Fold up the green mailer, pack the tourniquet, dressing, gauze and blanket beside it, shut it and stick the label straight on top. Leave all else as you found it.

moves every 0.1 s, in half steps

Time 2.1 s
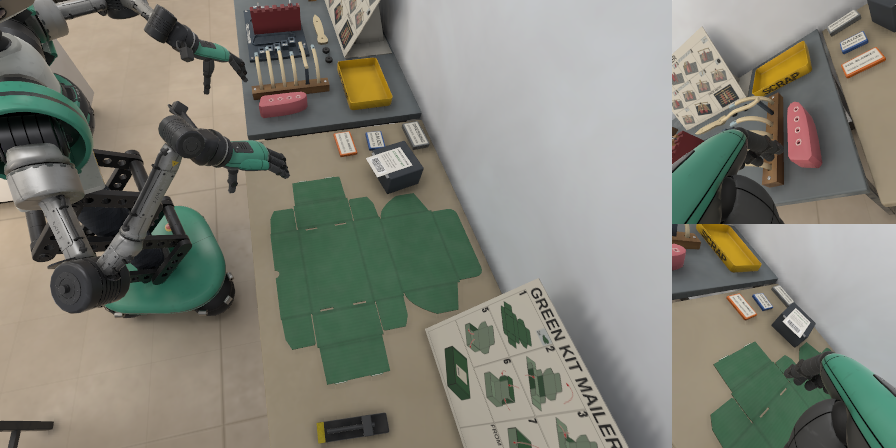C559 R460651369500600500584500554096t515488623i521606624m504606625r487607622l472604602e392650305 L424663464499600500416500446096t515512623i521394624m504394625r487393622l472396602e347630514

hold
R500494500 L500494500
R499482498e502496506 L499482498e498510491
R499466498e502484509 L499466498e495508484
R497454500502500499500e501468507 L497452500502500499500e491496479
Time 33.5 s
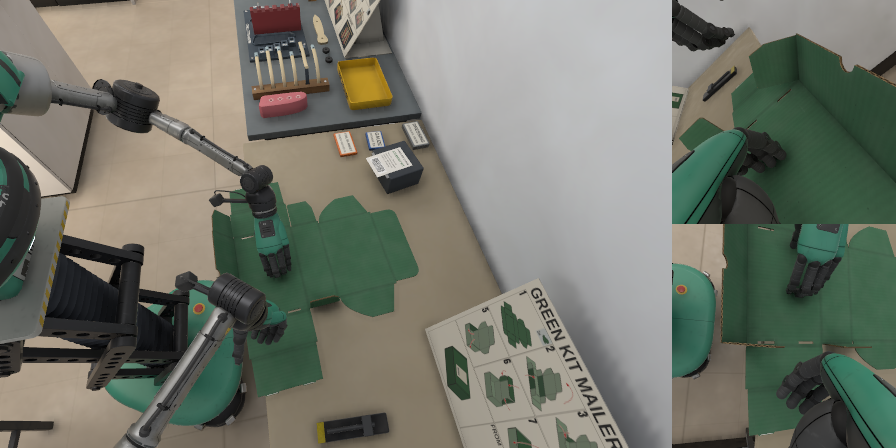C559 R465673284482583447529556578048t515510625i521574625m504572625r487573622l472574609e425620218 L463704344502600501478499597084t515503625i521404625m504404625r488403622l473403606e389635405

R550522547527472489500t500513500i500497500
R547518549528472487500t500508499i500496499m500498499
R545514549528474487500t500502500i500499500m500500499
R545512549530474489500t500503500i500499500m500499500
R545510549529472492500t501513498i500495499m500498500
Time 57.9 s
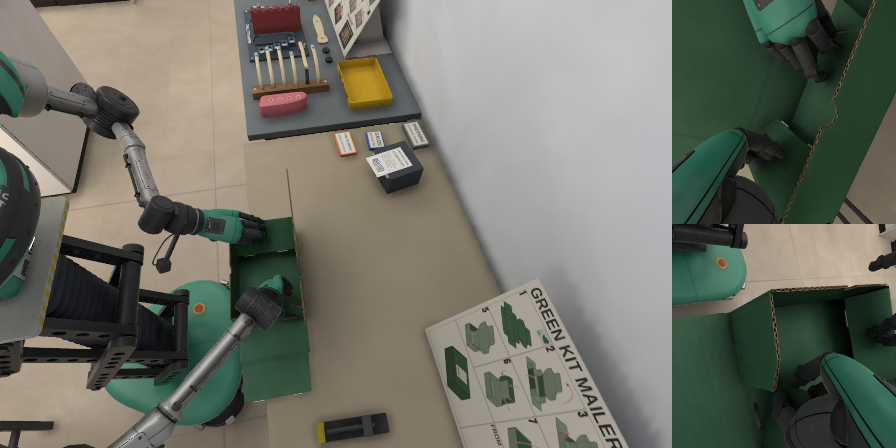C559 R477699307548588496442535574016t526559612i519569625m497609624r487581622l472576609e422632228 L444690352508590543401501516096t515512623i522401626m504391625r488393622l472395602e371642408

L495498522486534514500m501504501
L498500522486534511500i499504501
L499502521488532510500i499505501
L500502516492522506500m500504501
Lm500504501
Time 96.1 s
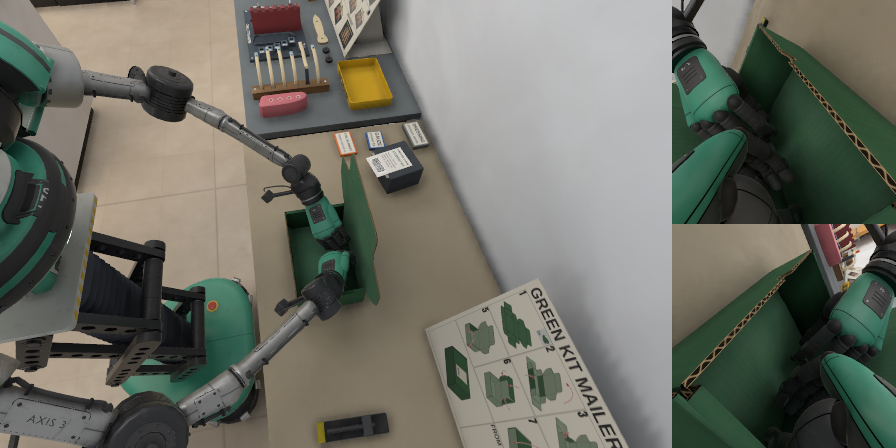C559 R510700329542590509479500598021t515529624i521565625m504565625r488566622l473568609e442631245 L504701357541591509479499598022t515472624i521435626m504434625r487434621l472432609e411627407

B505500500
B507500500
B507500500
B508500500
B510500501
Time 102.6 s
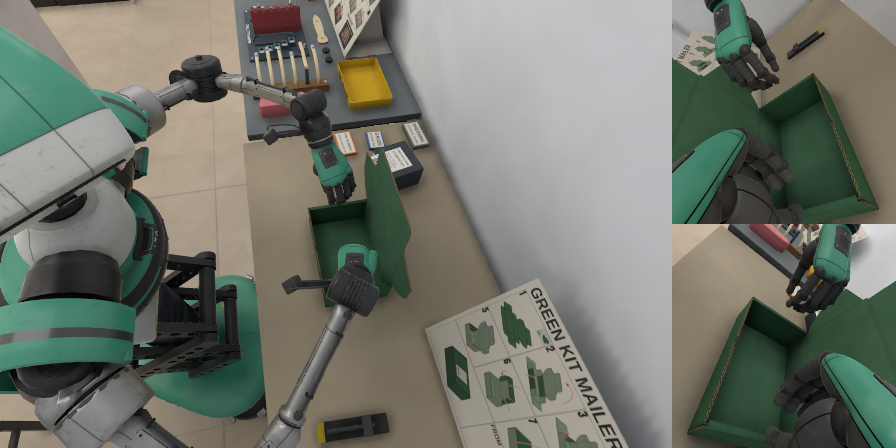C559 R513671318508600499506500600021t515529624i521565625m504565625r488566622l473568609e468646225 L502672372506600504455499589022t515472624i521435626m504434625r487434621l472432609e422639437

hold
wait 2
B500503494
B499508483
B497515468
B496521455
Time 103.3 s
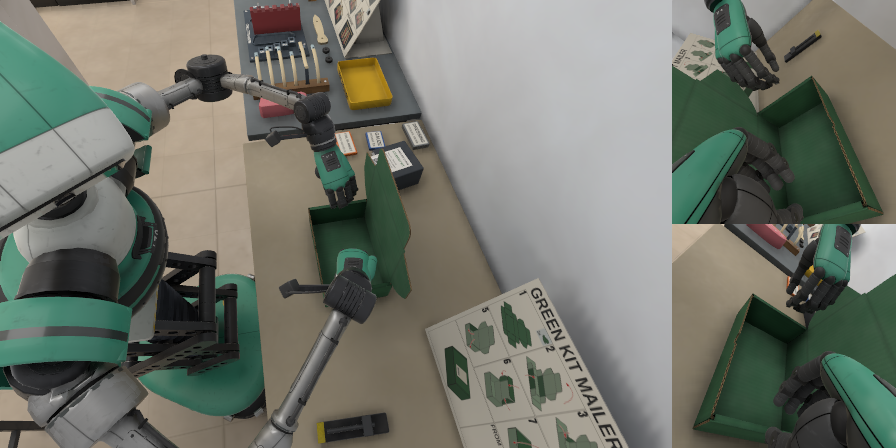C559 R512671315507600499509500600021t515529624i521565625m504565625r488566622l473568609e463646225 L503672370506600504458499591022t515472624i521435626m504434625r487434621l472432609e426639438

B495527442
B495532433
B494536426
B494537423
B494537422
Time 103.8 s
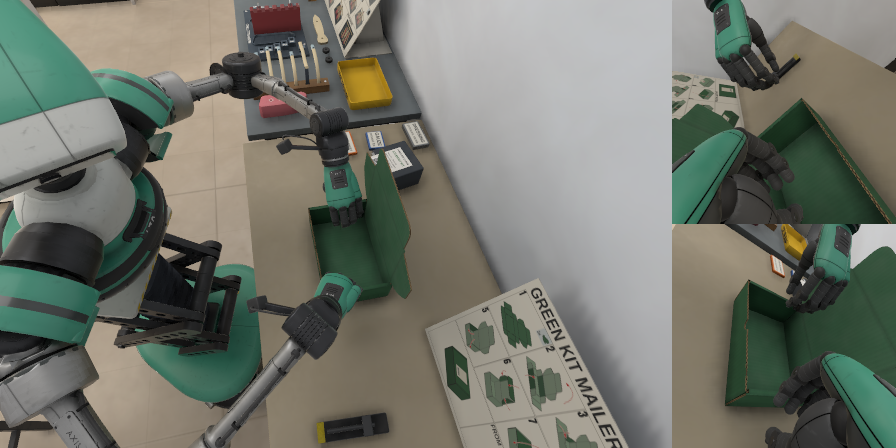C559 R502671301507600497533500594021t515529624i521565625m504565625r488566622l473568609e434646225 L507672356507600502482499598022t515472624i521435626m504434625r487434621l472432609e448639441

B495535425
B495533430
B496529439
B496524451
B497516465
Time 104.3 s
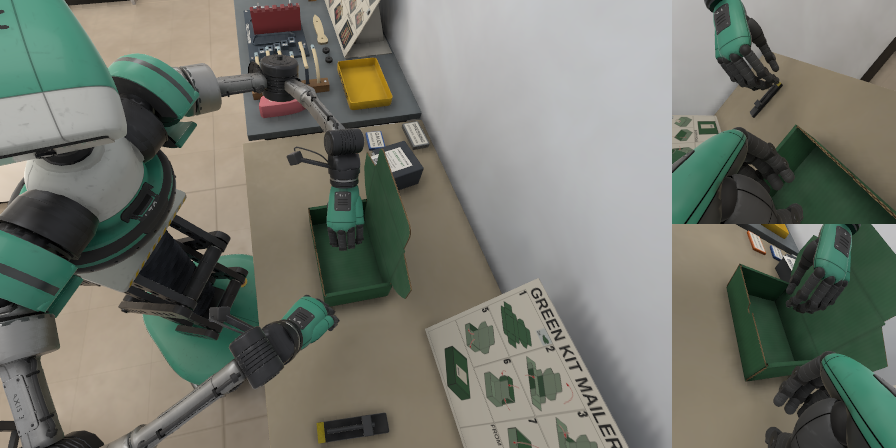C559 R491671290506600496554500584021t515529624i521565625m504565625r488566622l473568609e407646232 L508672343507600500505499600022t515472624i521435626m504434625r487434621l472432609e471639439

B498509479
hold
hold
hold
hold
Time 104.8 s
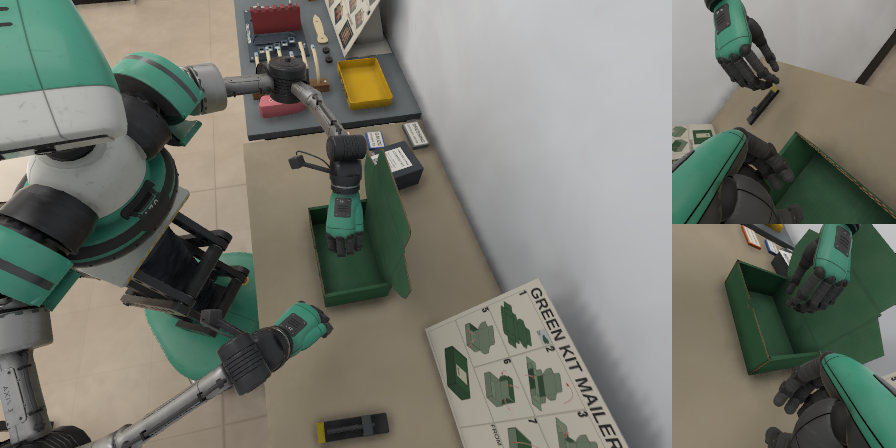C559 R489671288506600496557500582021t515529624i521565625m504565625r488566622l473568609e402646233 L508672340507600500509499600022t515472624i521435626m504434625r487434621l472432609e474639438

hold
L491500543500486500500t500505500i500495500m500495500r500495500l500495500
L482500586498472501500t500511500i500489500m500489500r500489500l500489500
L478500613498466501500t500515500i500485500m500485500r500488501l500485500
L479500614498466501500t500517500i500483500m500483500r500486501l500484500
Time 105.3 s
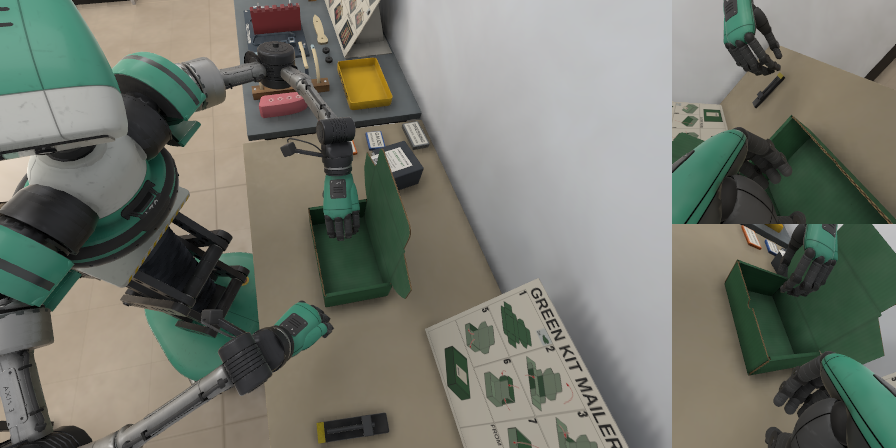C559 R489671288506600496557500582021t515529624i521565625m504565625r488566622l473568609e403646233 L506672351507600500496500600038t515479624i521427626m504426625r487426621l472424609e464636451

L482502612498464501500t500518500i500483500m500483500r500484500l501488499
L484502608500462503500t500513500i500488500m500488500r500486499l501493498
L486504607500462503500l500494498
L489504604500462503500
L489504598500462503500
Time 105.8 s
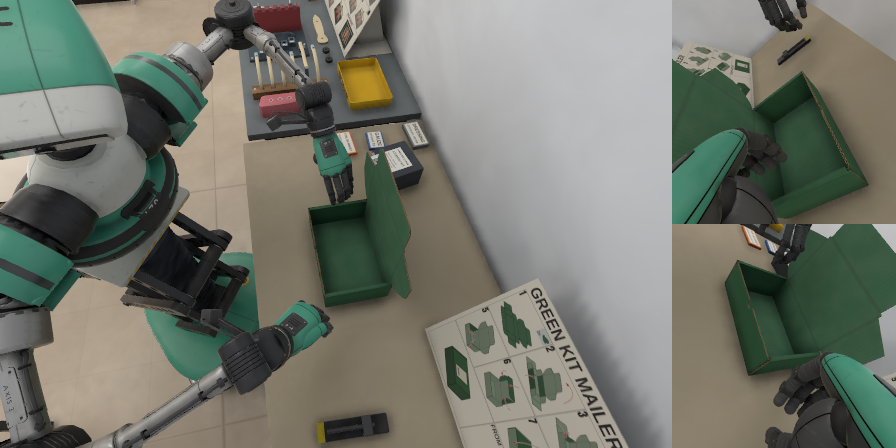C559 R489671288506600496557500582021t515529624i521565625m504565625r488566622l473568609e403646233 L501673382506600501461501592078t515500624i521407626m504407625r487406621l473407608e439620470

L493502590498462501500e412450522
L495504583498462501500e420458513
L502504578498462501500
L506508575500462503500
L517506571500462503500
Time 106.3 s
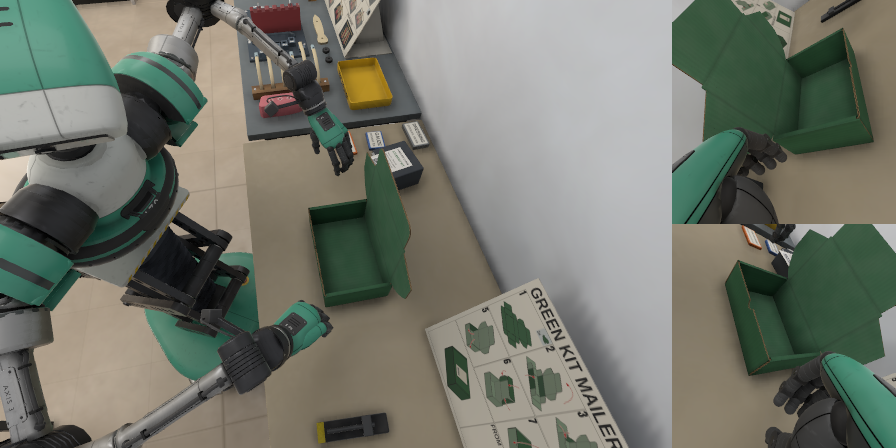C559 R489671288506600496557500582021t515529624i521565625m504565625r488566622l473568609e403646233 L500674403504600501432502574079t515500624i521407626m504406625r487406621l473405607e419609473

L527508571500462500500
L536510574500462500500
L546512573498462501500
L558512572498460501500
L568514571498460501500
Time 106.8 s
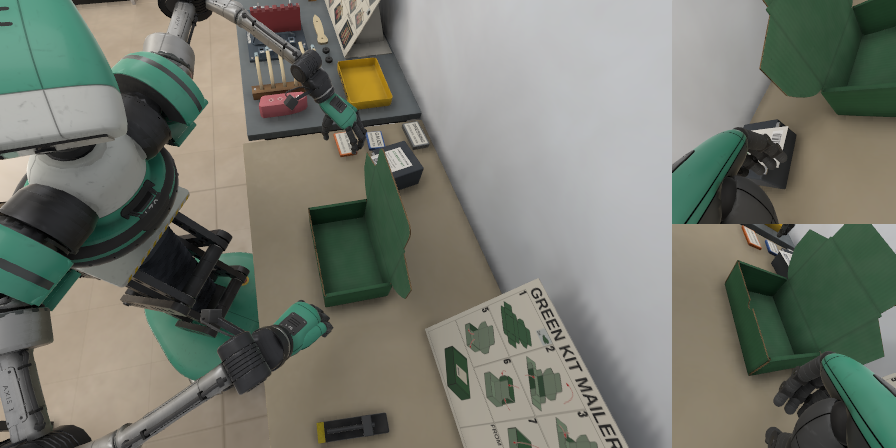C559 R489671288506600495557500582021t515529624i521565625m504565625r488566622l473568609e403646233 L510676422503600501412502547079t515500624i521407626m504406625r487406621l473405607e417606472

L576516569500462500500
L582516567500464500500
L588516565500464500500
L593516561500464500500
L595518554500466500500
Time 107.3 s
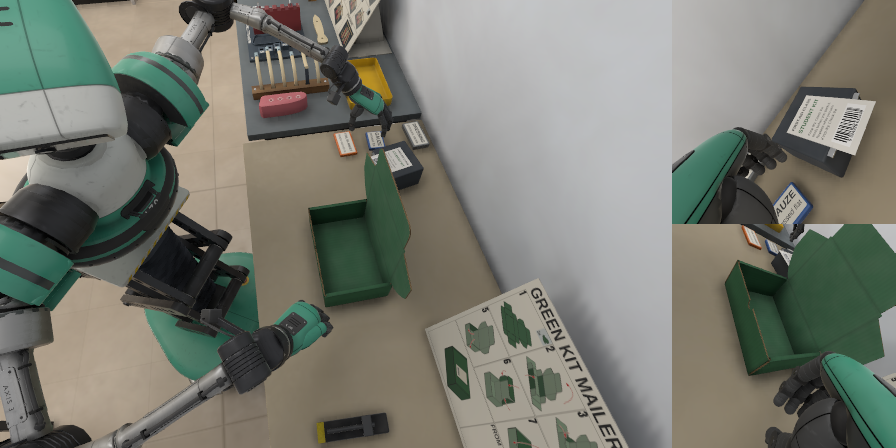C559 R489671288506600495557500582021t515529624i521565625m504565625r488566622l473568609e403646233 L529680438501600501402501519079t515500624i521407626m504406625r487406621l473405607e430613472

L599518549500468500500
L600518548500468500500
L603518545500468500500
L605518541502468499500
L606518536502470499500e592558436
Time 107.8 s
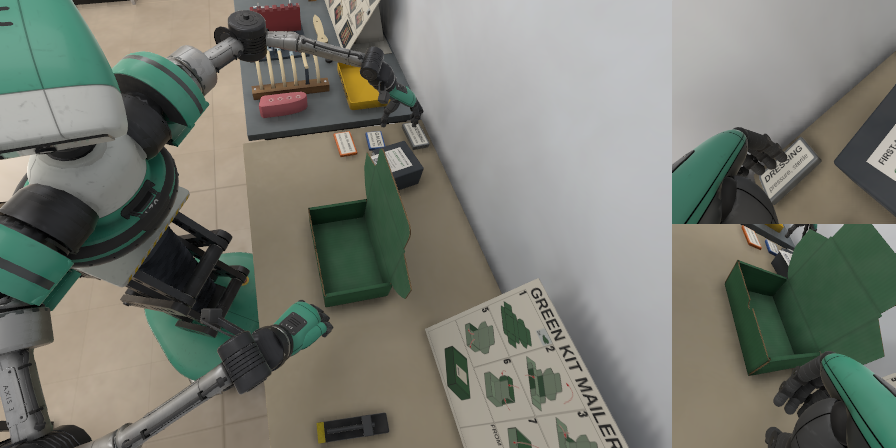C559 R489671288506600495557500582021t515529624i521565625m504565625r488566622l473568609e403646233 L554685451500600500400500490079t515500624i521407626m504406625r487406621l473405607e450630464

L599516531502472499500e589544426
L565508517502482499500
L527504504
hold
Lm500496499
